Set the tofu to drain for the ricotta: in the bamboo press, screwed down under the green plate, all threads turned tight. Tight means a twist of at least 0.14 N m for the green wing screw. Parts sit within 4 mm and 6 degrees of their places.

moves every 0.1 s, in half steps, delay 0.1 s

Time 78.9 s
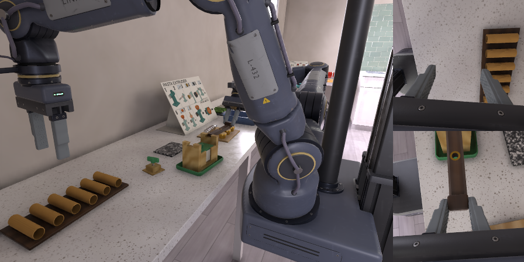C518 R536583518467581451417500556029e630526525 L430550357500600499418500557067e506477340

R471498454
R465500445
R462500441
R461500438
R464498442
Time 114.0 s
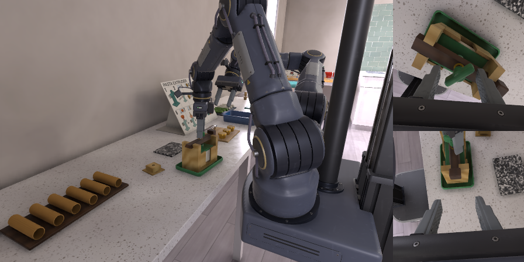C518 R526559507467581451417500556050e622514524 L503579470499600501504499600053e525478407

L501500498500382500500
L501498498501382498500
L500498496501380498500
L500498496501380498500
L501500498500384500500
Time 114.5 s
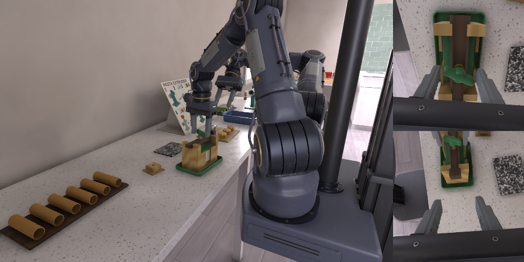C518 R526559507467581451417500556050e622514524 L503579470499600500416499554053e536479411

L501498498502382501460
L502498496502382501460
L500498496501388498460e549520527
L501500498501428498500
L501500498500478500460
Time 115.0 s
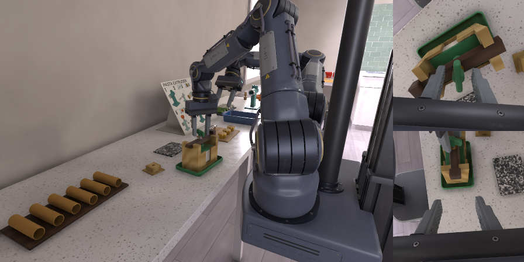C518 R526559507467581451417500556050e622514524 L503579470500600500409500458032e547482416

L502500496499542502500
L500500496499590502500
L500500496499614502500
L501500498500618500500
L501500498499620502500
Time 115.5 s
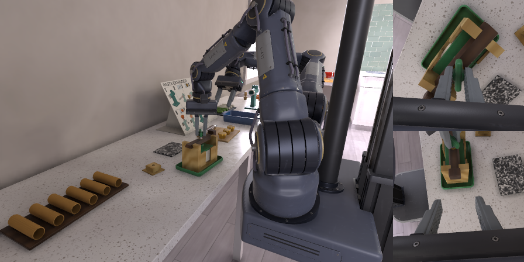C518 R526559507467581451417500556050e622514524 L504579470499600500401499513016e544481415

L501500498499620502500
L502500496499618502500
L502500496497618501500
L501500498497616501500
L501500498500618500500
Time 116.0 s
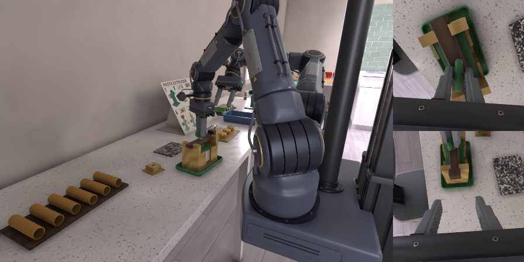C518 R526559507467581451417500556050e623514524 L504579470498600501452499588016e533478410

L501500498500620500500
L502500496499618502500
L502500496499620502500
L502500496500618500500
L499500497498616499500
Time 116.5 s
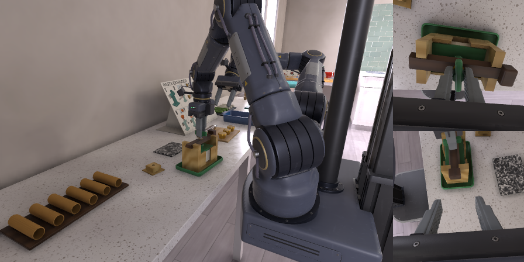C518 R526559507467581451417500556050e623514524 L504580470498600502561500579016e522478406

L499500497497618501500
L501500498499618502500
L502500496499620502500
L502500496499616502500
L502500496500618500500
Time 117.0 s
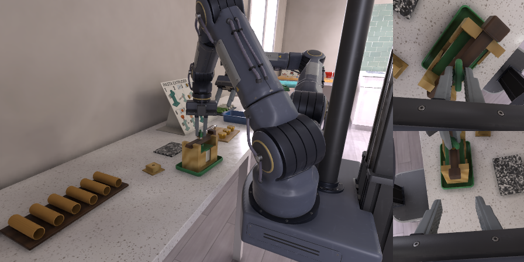C518 R526559507467581451417500556050e623514524 L504580470499600501599501487016e512481402

L500500496500618500500
L499500497499620502500
L499500497499616502500
L500500496499620502500
L500500496500618500500
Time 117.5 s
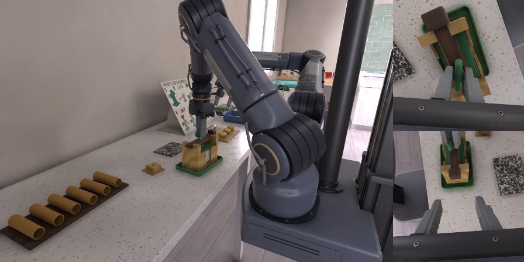C518 R526559507467581451417500557050e623514524 L504580470500600501539501408016e502485400

L502500496499618502500
L499500497499618502500
L501500498500620500500
L499500497500620500500
L502500496500614500500
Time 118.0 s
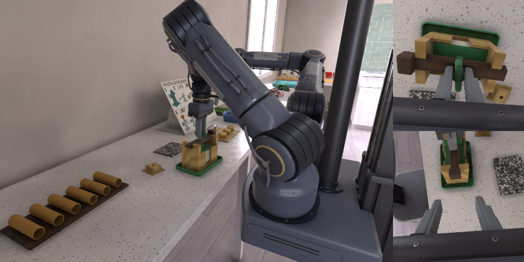C518 R526559507467581451417500556050e623514524 L504580470500600500441500420016e494490399

L501500498500592500500
L501500498500564500500
L501500498502548501500
L502500496502546501500
L502500496500546500500
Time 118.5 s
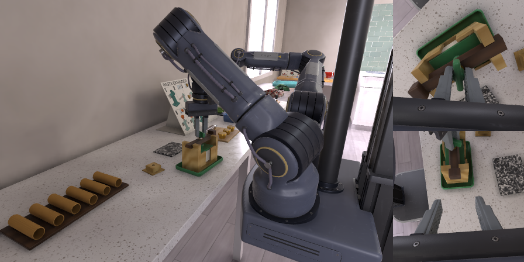C518 R526559507467581451417500556050e623514524 L504580470499600501404500473017e489495398

L502500496499542502500
L502500496499528502500
hold
L501500498500506500500
hold
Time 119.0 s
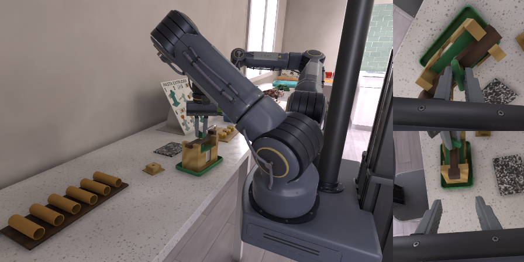C518 R526559507467581451417500556050e623514524 L504580470499600501400499495017e487496397

hold
L501500498500504500540
L501500498500504500540
L501500498500504500540
L501500498500504500540
L502498496500504500536
hold
L500498496
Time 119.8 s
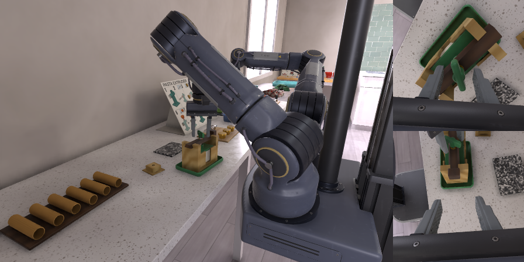C518 R526559507467581451417500556050e623514524 L504581470499600501400499496044e487496398

hold
L499498497
L501490498
L501478498
L503462495
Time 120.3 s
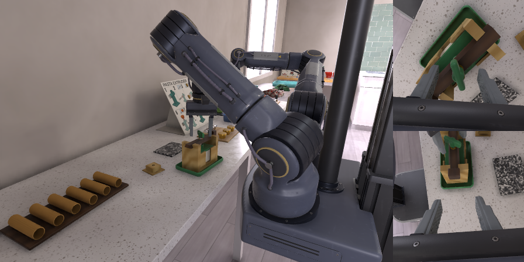C518 R526559507467581451417500556050e623514524 L503580470499600501400499497058e487496397

L502452487500500500522e504488484
L505444471
L510442453
L515440434
L516444423
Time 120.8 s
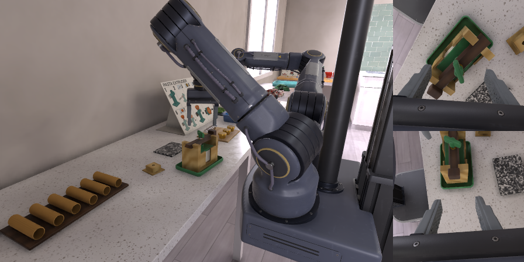C518 R526559507467581451417500556050e623514524 L504568465499600501400499497080e489491390

L517448421
L514452427
L512462444
L508474462
L505486480
